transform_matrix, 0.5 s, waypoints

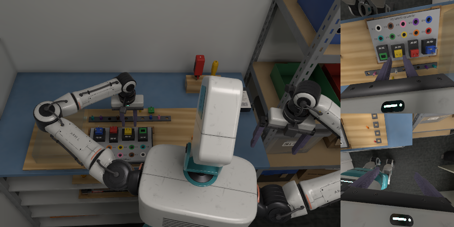R 239 -240 1213, 0 0 -100, 0 -100 0, 128. L 407 312 967, 0 0 -100, -23 97 0, 40. Base. Camera -352 70 2030, 62 5 -78, 16 -98 7
right matrix: 1.000 0.000 0.001 0.239 0.000 -1.000 0.000 -0.240 0.001 0.000 -1.000 1.213; gripper: 0.128
left matrix: -0.973 -0.229 0.004 0.407 -0.229 0.973 -0.004 0.312 -0.003 -0.005 -1.000 0.967; gripper: 0.040
base: 0.000 0.000 0.000

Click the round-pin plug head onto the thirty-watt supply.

right matrix: 1.000 -0.001 0.001 0.240 -0.001 -1.000 0.001 -0.240 0.001 -0.001 -1.000 1.213
left matrix: -0.973 -0.230 -0.003 0.500 -0.230 0.973 -0.003 0.272 0.003 -0.002 -1.000 0.964; gripper: 0.044
